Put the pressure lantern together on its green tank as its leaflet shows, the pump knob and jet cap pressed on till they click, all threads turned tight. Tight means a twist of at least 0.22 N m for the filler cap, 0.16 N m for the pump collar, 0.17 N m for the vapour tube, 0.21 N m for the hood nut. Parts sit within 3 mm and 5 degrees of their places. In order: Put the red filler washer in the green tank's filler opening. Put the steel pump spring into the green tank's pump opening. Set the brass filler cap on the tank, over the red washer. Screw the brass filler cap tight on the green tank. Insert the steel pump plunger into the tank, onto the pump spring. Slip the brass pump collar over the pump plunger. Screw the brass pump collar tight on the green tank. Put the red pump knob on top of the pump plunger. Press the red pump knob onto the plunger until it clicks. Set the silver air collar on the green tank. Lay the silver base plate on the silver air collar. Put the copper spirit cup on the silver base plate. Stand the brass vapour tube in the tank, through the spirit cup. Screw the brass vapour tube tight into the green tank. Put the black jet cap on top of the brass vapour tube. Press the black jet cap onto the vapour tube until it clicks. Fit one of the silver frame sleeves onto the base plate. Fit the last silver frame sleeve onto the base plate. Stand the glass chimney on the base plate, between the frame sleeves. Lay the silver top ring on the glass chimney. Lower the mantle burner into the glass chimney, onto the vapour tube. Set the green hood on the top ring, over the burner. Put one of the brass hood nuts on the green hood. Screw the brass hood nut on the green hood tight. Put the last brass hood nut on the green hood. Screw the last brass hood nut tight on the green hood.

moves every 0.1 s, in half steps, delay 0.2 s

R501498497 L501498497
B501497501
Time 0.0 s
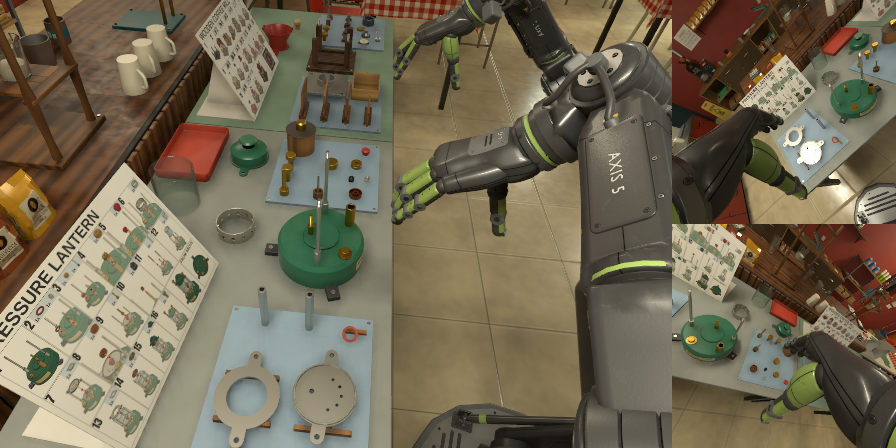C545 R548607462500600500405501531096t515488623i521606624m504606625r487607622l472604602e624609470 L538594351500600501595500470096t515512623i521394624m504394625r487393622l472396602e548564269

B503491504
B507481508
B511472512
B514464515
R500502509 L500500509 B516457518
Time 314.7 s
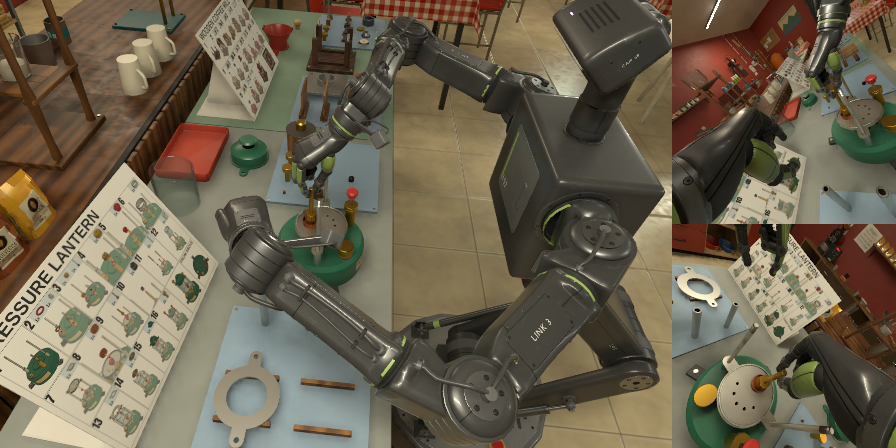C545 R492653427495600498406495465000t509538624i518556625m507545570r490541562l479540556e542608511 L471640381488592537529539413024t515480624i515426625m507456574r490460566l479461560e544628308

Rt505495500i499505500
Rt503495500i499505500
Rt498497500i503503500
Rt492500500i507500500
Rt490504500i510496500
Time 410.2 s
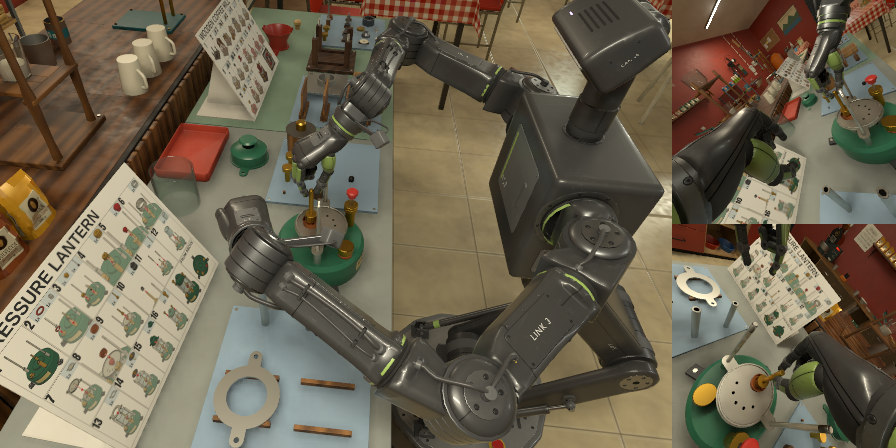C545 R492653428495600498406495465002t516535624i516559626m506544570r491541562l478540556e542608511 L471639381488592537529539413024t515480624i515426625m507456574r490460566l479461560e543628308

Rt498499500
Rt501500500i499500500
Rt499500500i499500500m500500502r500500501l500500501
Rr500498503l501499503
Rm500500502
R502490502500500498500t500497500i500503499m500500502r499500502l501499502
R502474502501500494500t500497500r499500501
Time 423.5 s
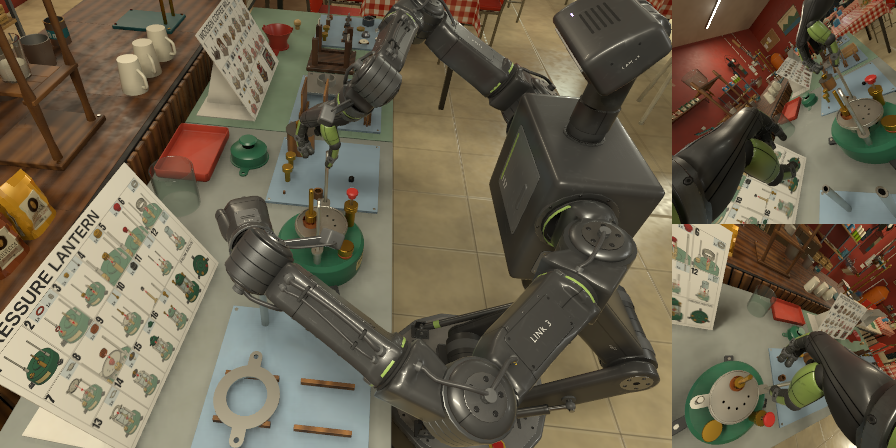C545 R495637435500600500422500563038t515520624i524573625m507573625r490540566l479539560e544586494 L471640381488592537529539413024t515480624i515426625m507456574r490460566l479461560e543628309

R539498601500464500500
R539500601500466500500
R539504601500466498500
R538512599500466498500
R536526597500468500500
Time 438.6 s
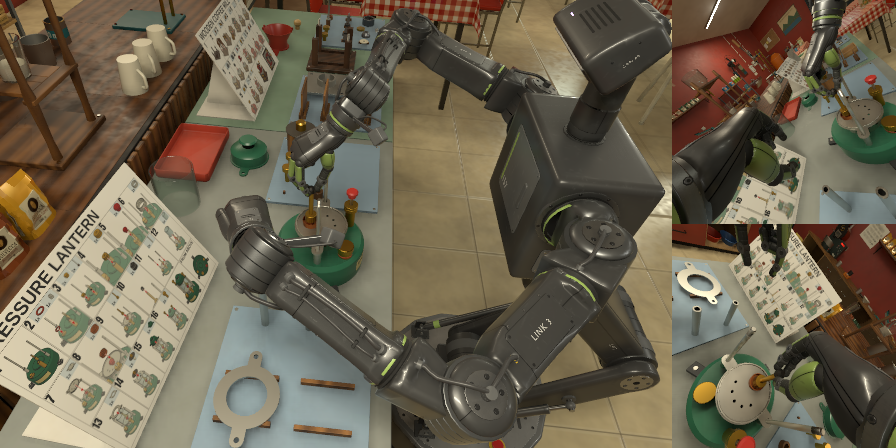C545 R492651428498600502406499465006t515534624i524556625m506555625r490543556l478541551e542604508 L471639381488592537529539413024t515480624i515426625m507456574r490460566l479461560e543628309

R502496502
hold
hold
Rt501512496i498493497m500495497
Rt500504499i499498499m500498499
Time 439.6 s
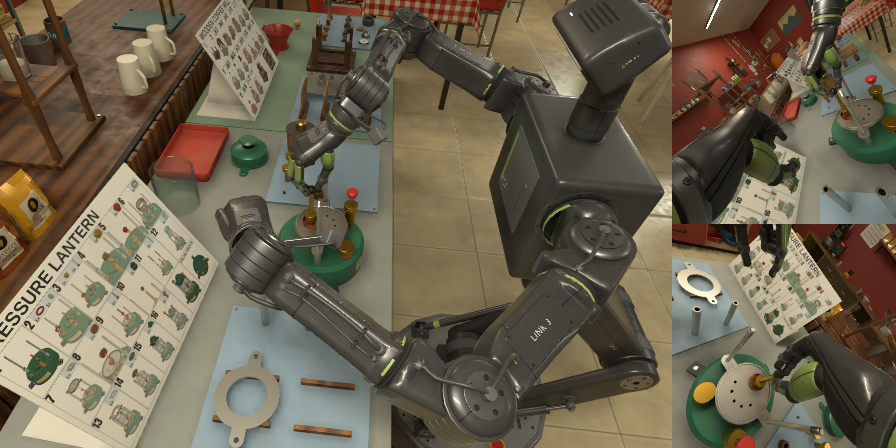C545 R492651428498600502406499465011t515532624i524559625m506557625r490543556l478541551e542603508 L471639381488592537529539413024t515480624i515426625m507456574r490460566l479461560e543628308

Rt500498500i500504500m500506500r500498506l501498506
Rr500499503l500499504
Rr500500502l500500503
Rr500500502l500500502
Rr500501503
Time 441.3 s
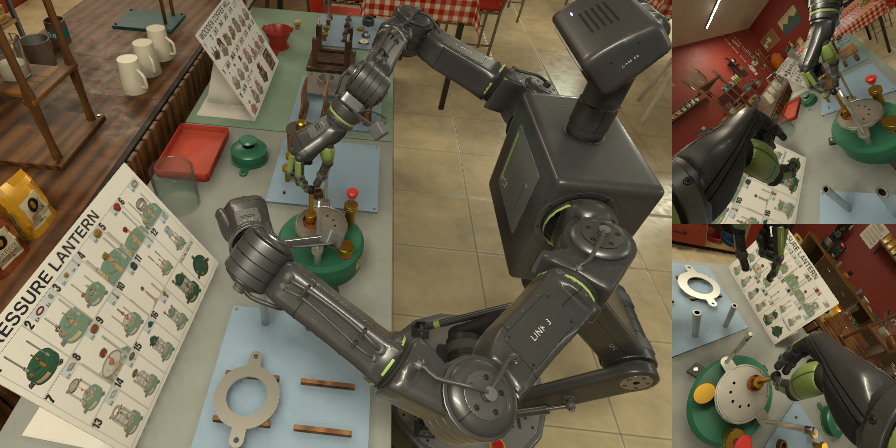C545 R492648427498600502406499465007t516535624i524557626m506557625r490541566l479540559e542602508 L471639381488592537529539413024t515480624i515426625m507456574r490460566l478461560e543628308

R502500502t500505500m500495500
R502506502t500505500m500497500
R502508502t501507498i499496498m499496498
R502510502t501509497i499495498m499495498r500500498l500500498
Rt501510496r500500497
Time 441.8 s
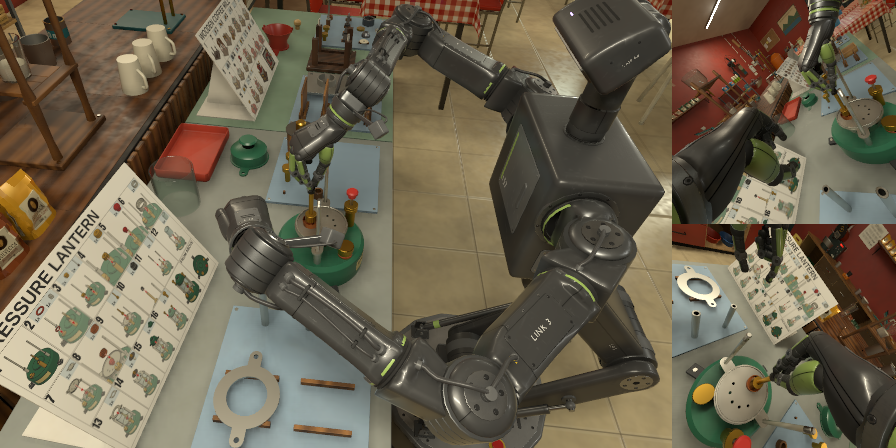C545 R492648427498600502406498465000t515540625i524551626m506551625r490541566l479540559e542601508 L471639381488592537529539413024t515480624i515426625m507456574r490460566l478461560e543628308

R502504502t501511496i499495498m500495498r500500497l500500497
R502502502t501512496i498495498m500495497r500500497
R502498502t501513495i498495498m500494497r500501498l500500498
hold
Rt502514494i498493497r500501498l500501499
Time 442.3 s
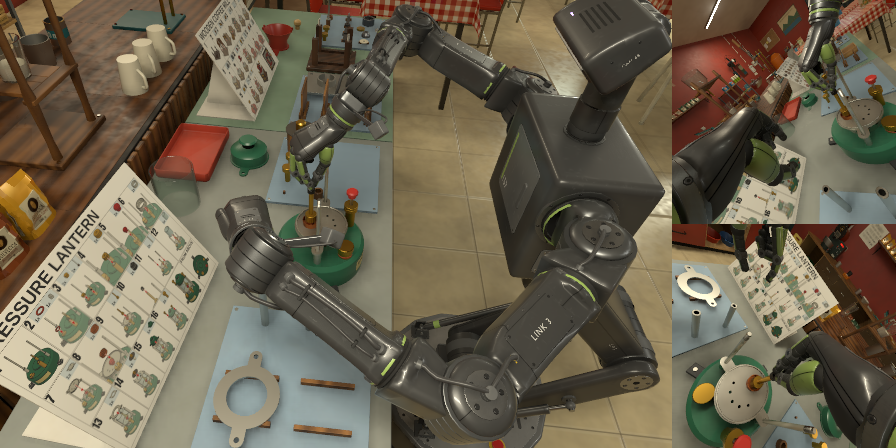C545 R492648428498600502406499465000t515542624i524549625m506550625r490540562l478540556e542601508 L471640381488592537529539413024t515480624i515426625m507456574r490460566l478461560e543628309

Rt502515494m499493496l501501499
Rt502516494i498492497l501501499
Rt502517493m499492496r500500498l500500498
R502504502t501511496i498495498m499495498r500501497l500500498
R502508502t502514495i498494497m499494497l500501498
R502512502t502516493i497492496m499493496
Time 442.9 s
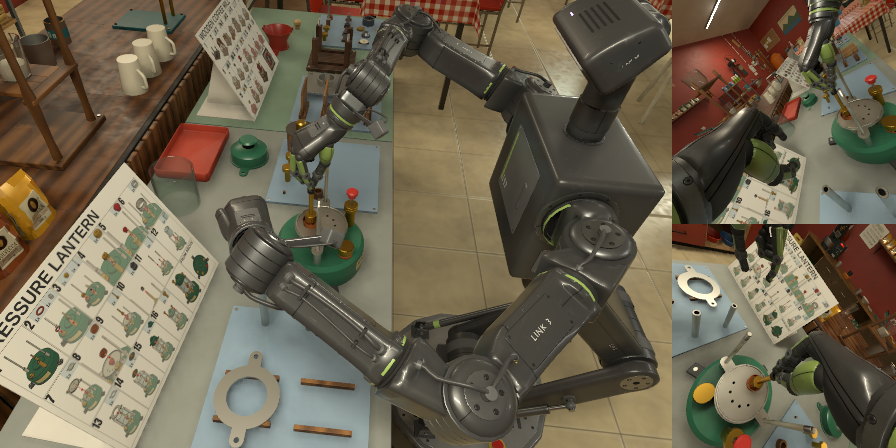C545 R492648428498600502406499465000t515543624i524549625m507549625r490542559l478541553e542601508 L471639381488592537529539413024t515480624i515426625m507456574r490460566l479461560e543628308

R502514502t503519491i497491496m499491495r500501499l500501499
R502510502t502517493m499492496
R500506502t502511496i499493498m500495498l500499500
R500500502t501505499i500496499m501498499r500499502l501499502
R502498502r500498503l501499503
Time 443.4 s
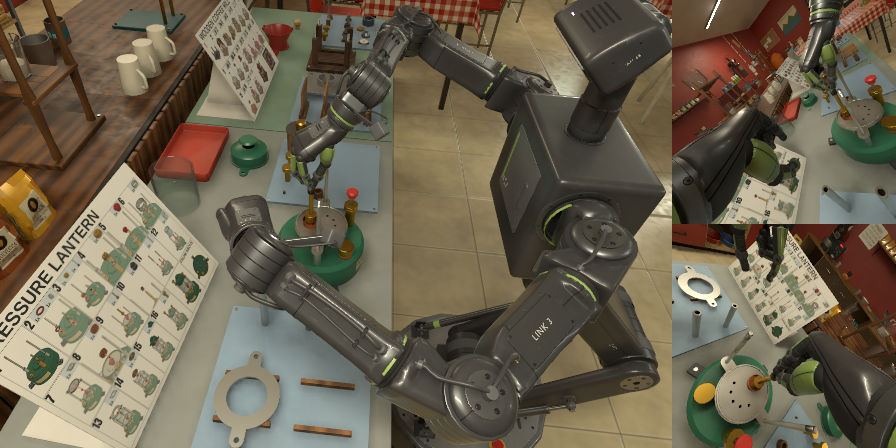C545 R492648427498600502406498465000t514543623i523549625m505548625r490543557l478542551e542602508 L471639381488592537529539413024t515480624i515426625m507456574r490460566l479461560e543628309

R502498502i499498499m500498499r500498504l501499503
Rr500499503l500499503
Rr500500502
Rt501508497i499496498m499497498
Rt501509497i498496498m499496498l501500500
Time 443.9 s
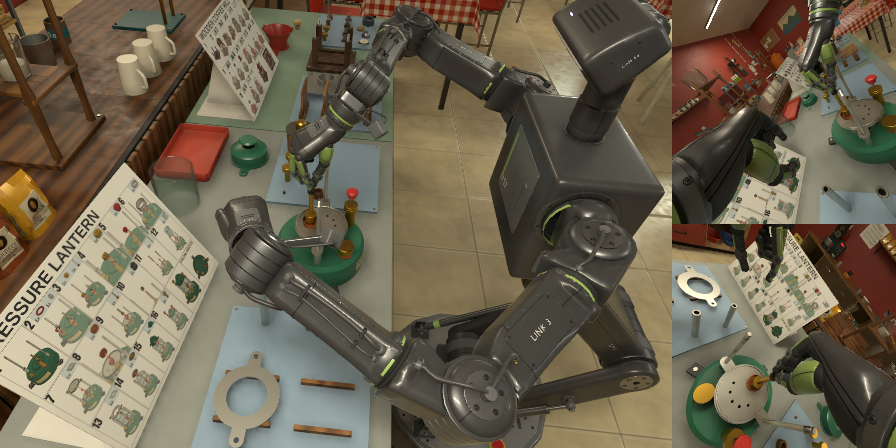C545 R492648428498600502406499465000t515542624i524550625m506550625r490541561l478540556e542602508 L471640381488592537529539413024t515480624i515426625m507456574r490460566l479461560e543628308

Rt501511496i498495498m500495497r500500499l501500499 Lt500503501i500495501m499500505
Rt502514494i498493497m500494496r500501498l500501498 Lt500513502i502485502m498496523
Rt502515494m500493496r500500497 Lt500524500i506475500m498473543
Ri498492497r499501497l500501498 Lt500526498i506477498m500449543
Rt502516493l500501498 Lt500519497i504486497m501449525
Rt501509497i498495498m499496498 Li503493498m501464507
Rt501508496i498496498m498497498l501500500 Lm501483500
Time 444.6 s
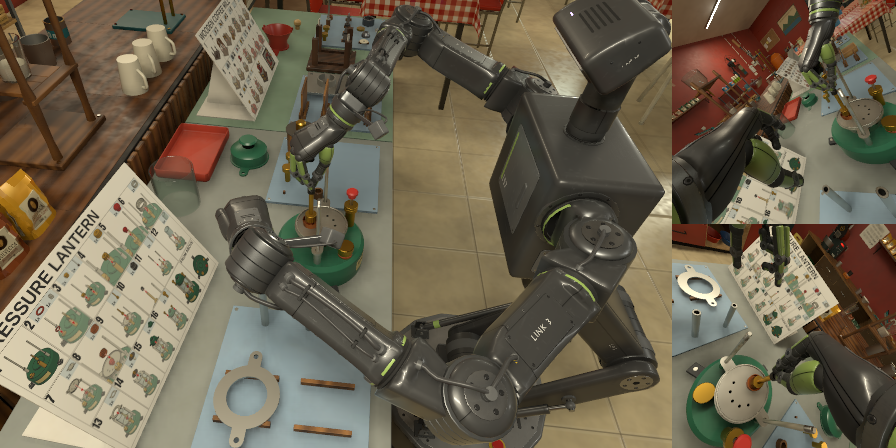C545 R492648428498600502406499465000t516544624i524550625m507549625r490542559l478541554e542602508 L471639381488592537529539413071t515502625i520402626m505431619r490460566l479461560e543628308

Rt501505498i499498499m498498499r500500501l501499501
Rt501508496i499496498m499497498
Rt500501499i499499500m500500501r501500500l500500499
Ri499499500r500500501l501500500
R502488504l500500501 L506502501498496498500t500487501i500512501m500508500
R501460510498496502500m500499499r500499501 L520514498496482496500t500483501i500516501m500512500
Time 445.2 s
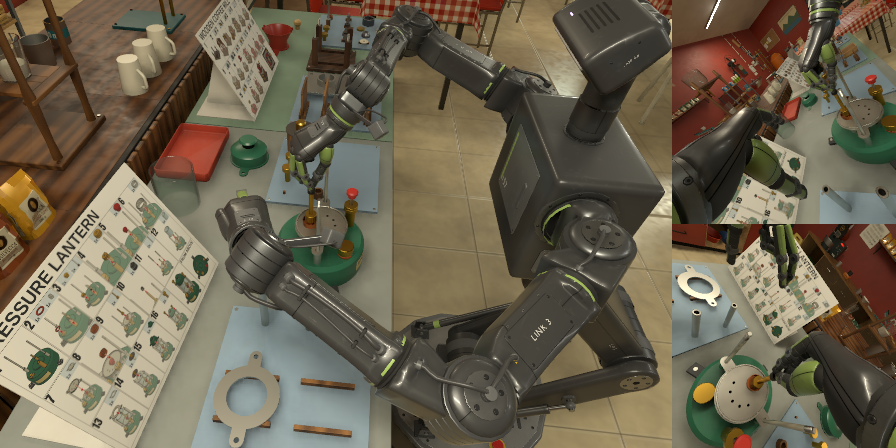C545 R492648428498600502406499465000t515543623i525550625m505550625r490542559l479541553e542602508 L471639381488592537529539413096t515512623i523395624m506394625r490460566l479461560e543628308

R496442524496490504500r500499501 L532526497491470493500t500485501i500513501m500512500
R492456549493482507500e531504554 L538532497489466491500t500487500i500512500m500512500
R488480567489474511500l501499501e538526571 L534530497489466491500t500486500i500512500m500512500
R484494576487470511500e542540575 L532532497489464491500t500487500i500510500m500512500
R482500576487470511500 L532532497489464491500t500489500i500512500m500512500
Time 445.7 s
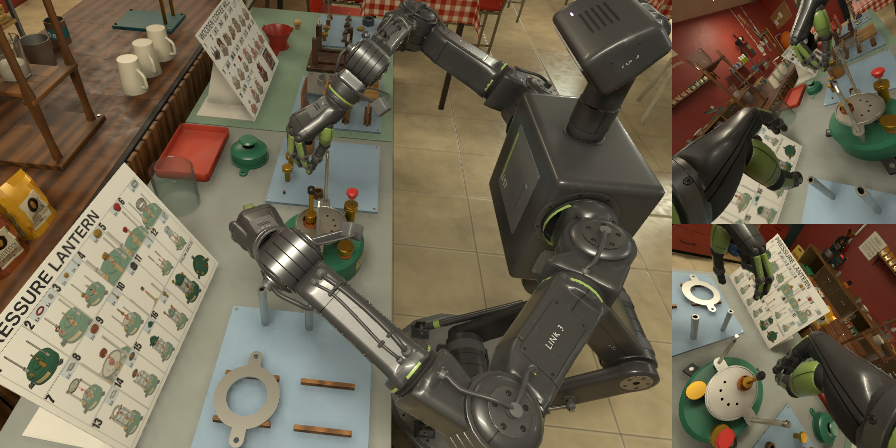C545 R490639433495600499409495458000t515542623i524550626m505550625r490541560l478541554e546600514 L476645380486595530547532418068t515493624i523413626m506409625r490460566l479461560e550627302

R482500574489470511500 L534532495491466491500t500493500i500505500m500512500
R482500572489470511500 L534530495491466491500t500498500i500506500m500505500
R484500572489470513500t500503499 L534530495489464489500t500498500m500505500
R484500574489470513500 L534532495489464489500t500498499i500504499m500501499
R482500574489470511500 L534532495489466491500t500501500i500501500m500501500
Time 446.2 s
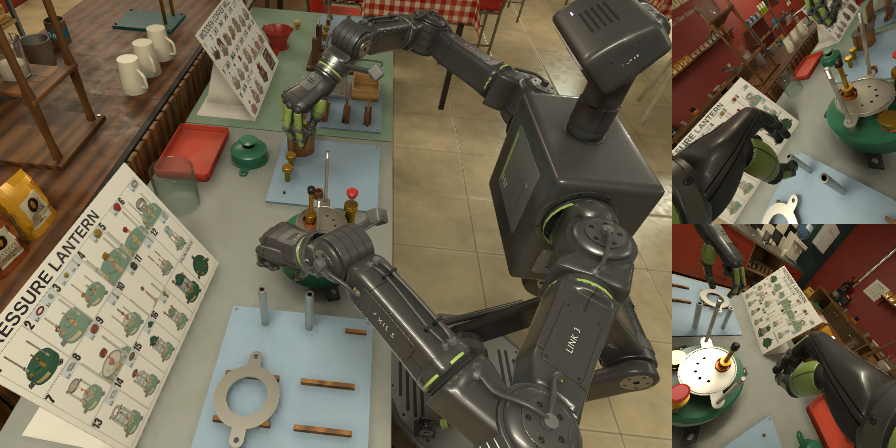C545 R485639452487598485426480436000t515542623i524550626m505550625r490541560l479540555e558612531 L485655378487598516574520436036t515478624i523427626m506427625r490460566l479461560e557625297

R482500568489470511500i499498499 L530530495491468491500t500497500i500502500m500502500
R485500559491474509500 L524524496491474493500t501492499i500504499m500504499r500499498l500500498
R488500549493478509500t501504500m501499500 L518516498494482495500t500499500i500499500m500501500r500500499l501500500
R493500535495484506500e498510500 L512508499498490496500t500503500r500500501
R496500522498490504500 Ll500500501
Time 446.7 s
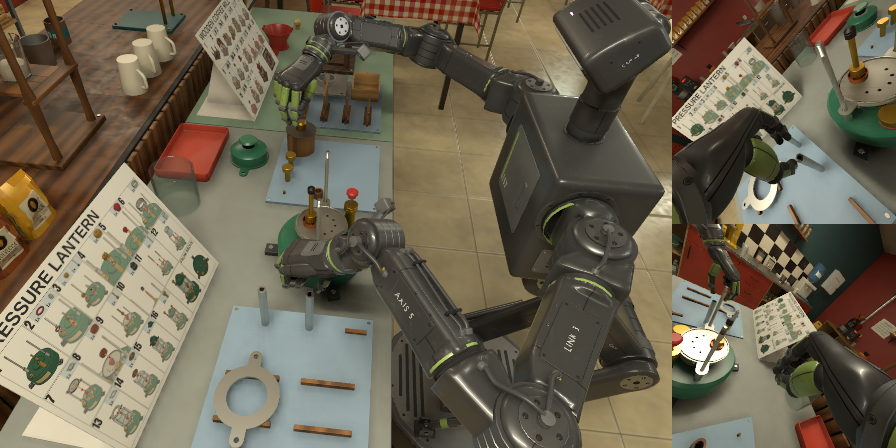C545 R480639471483594470448466422000t515542623i524550625m505550625r490541560l479540555e563623537 L493663376493600504591508460028t515474624i523432625m506430625r490460565l478461559e556625298

R499496512t500503499
R502498502500498500500
hold
Rm499498499 L502498500
hold
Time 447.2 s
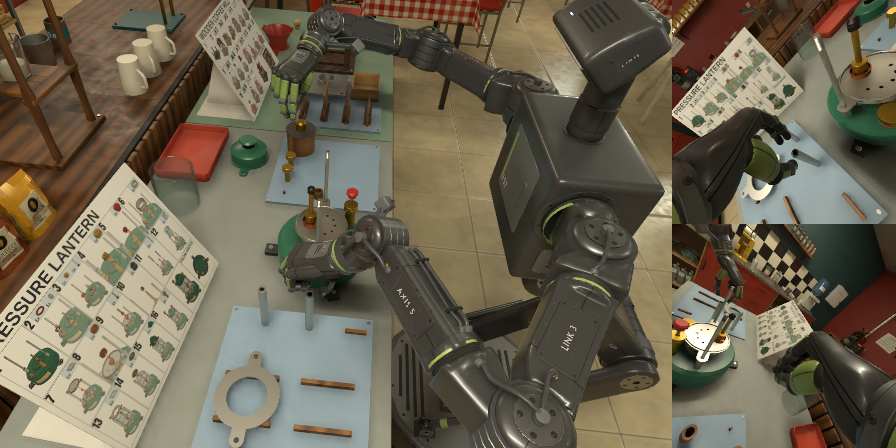C545 R478639477482592466456462418000t515542624i524551625m507550625r490541560l479540555e563625537 L494665376494600503593506464032t515477624i523430625m506430625r490460566l478461560e555625298

hold
Rm500499499
hold
R502498498
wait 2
L502516500498498500500
L502532500
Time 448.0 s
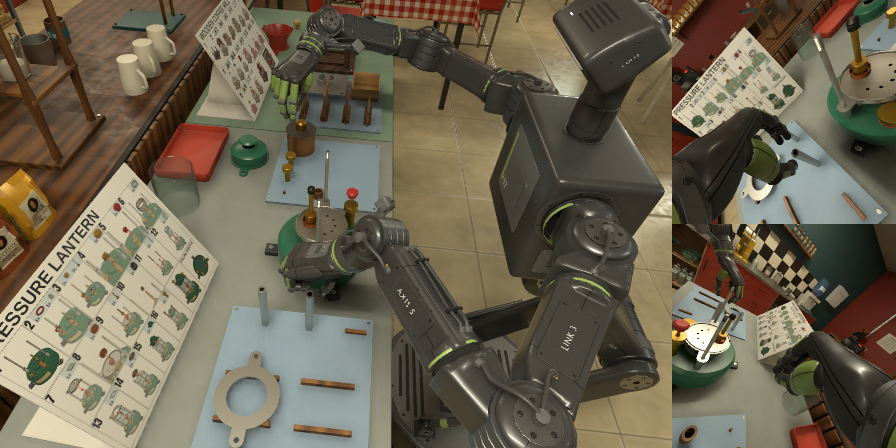C545 R478639476483593466457462418000t515543624i524551625m506550625r490541560l479540555e562625536 L494665376494600503593506464032t515477624i523430625m506430625r490460566l478461560e555625298

L502538502
L502538502e498508502
L502540502
L502538500500500500500
L502532500
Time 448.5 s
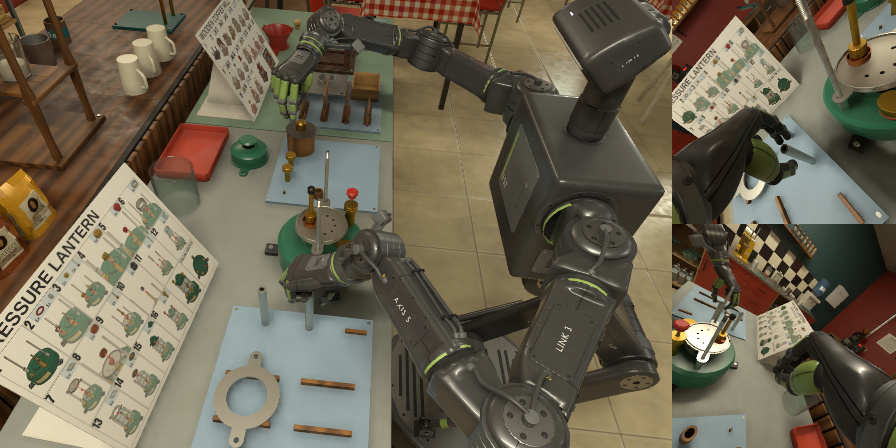C545 R478639476483593466457462418000t515543624i524551625m506550625r490541560l479540555e562625536 L494674377495600502593506465032t515477624i523430625m506430625r490460566l478461560e555627298

L502522500
hold
hold
L502498500
hold
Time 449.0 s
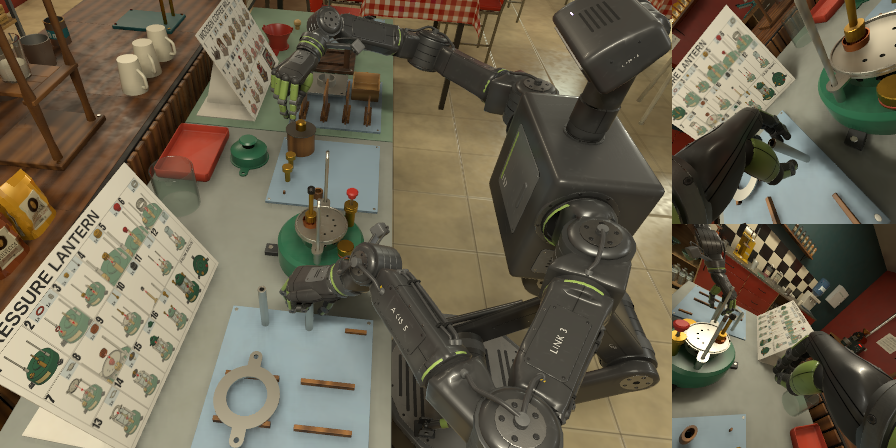C545 R478639476483593466457462418000t515543624i524551625m506550625r490541560l479540555e562625536 L494681377495600502593506465032t515477624i523430625m506430625r490460566l478461560e555630299

Lt500496500i500505500m500505500
hold
Lt500496500i500505500m500505500
Lt500497500i500505500m500505500
Lt500497500i500505500m500505500
Lt500497500i500505500m500505500
Lt500497500i500505500m500505500
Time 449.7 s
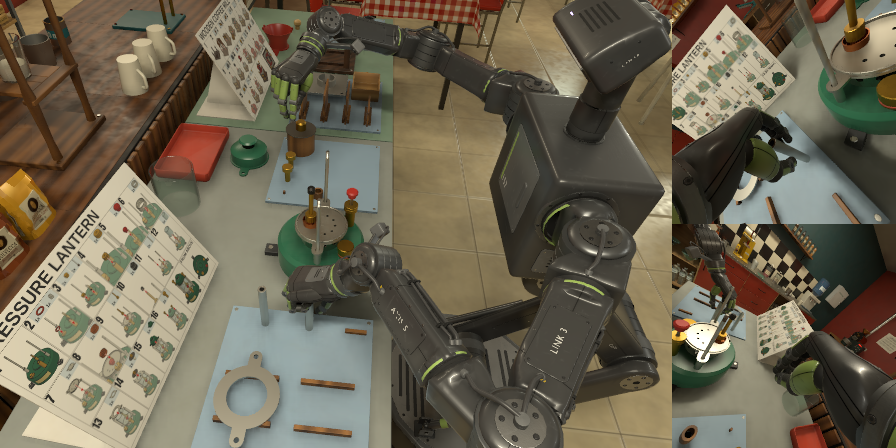C545 R478639476483593466456462418000t515543624i524551625m506550625r490541560l479540555e562625537 L494681377495600502594506465020t515472624i523437626m506437625r490460566l478461560e555630299

Lt500497500i500506500m500505500
Lt500496500i500506500m500505500
Lt500501500i500506500m500505500
Lt500498499i500502499m500501499
Lt500492498i499503498m500502498r500500498l500500499
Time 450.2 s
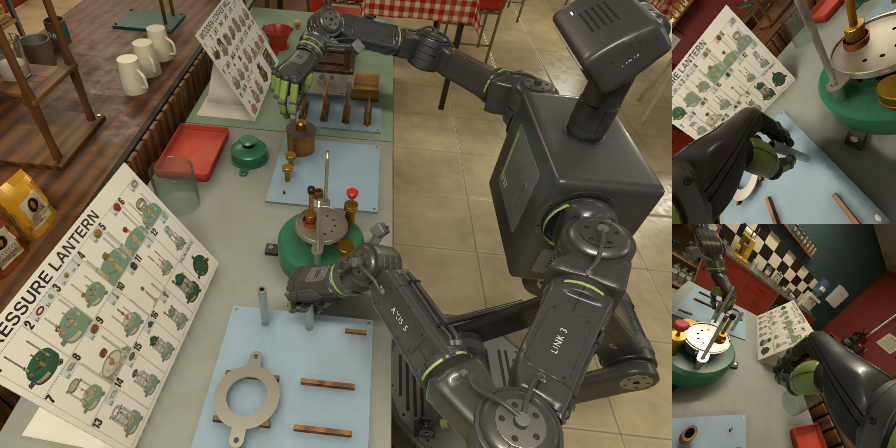C545 R478639476483593466457462418000t515543624i524551625m506550625r490541560l479540555e562625537 L494681377495600502594506465010t515469624i524444626m506444626r490460566l478461560e555630299

Lt501485496i499504498m500504498r500500497l501500497
Rt500502499 Lt501485496i499506498m500506498r500500497
Li499507497m499507497r500500497l501499497
Li498508497m499508496r500500497
Lr500500497l500500498
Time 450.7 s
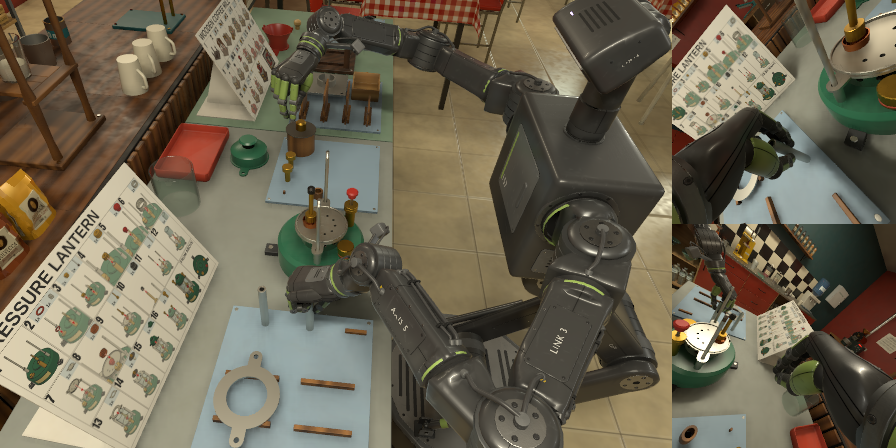C545 R478640476483593466457462418000t515542624i524551625m506550625r490541560l479540555e562625536 L494681377495600502594506465007t516466624i524445626m507444626r490460563l479461557e555630299

Lr500500497l500500498
hold
Lt501487496r500499497l500499498
L502490500
L502482500
L502478500r499499499l500499498
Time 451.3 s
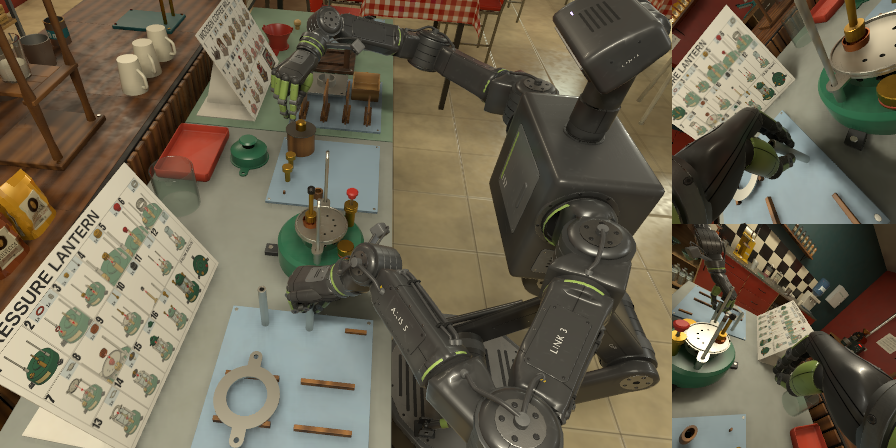C545 R478639476483593466457462418000t515542624i524551625m506550625r490541560l479540555e562625537 L494681377495600502594506465006t515467624i524446625m506445625r491460559l479460553e555630299

L502476500
Rm500498499 L502474500
L502472500r500499499
L502466500
L500454500
